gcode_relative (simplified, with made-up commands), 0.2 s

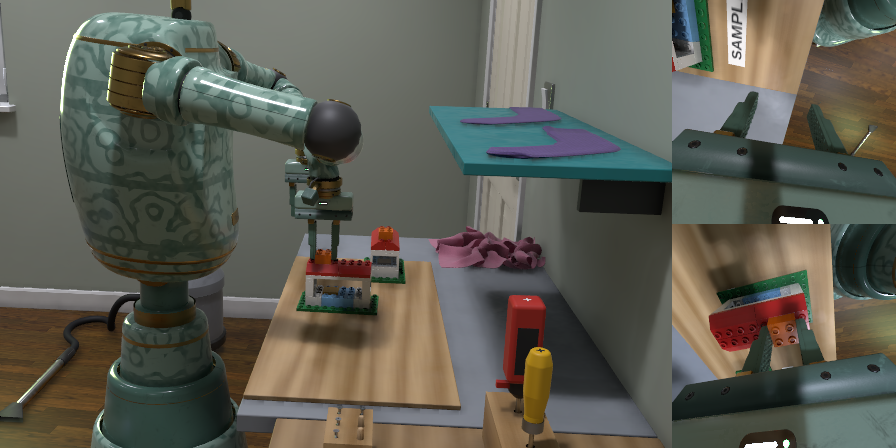R 327 -4 118, 1 1 -100, -100 2 -1, 31. L 269 286 130, 0 1 -100, -100 2 0, 63. Base. Camera 432 -1426 551, -6 97 -25, 100 6 2

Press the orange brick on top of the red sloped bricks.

T1 G91 G1 X0.0 Y0.5 Z1.5 A-0.1 B-0.1 C0.0 S41.0
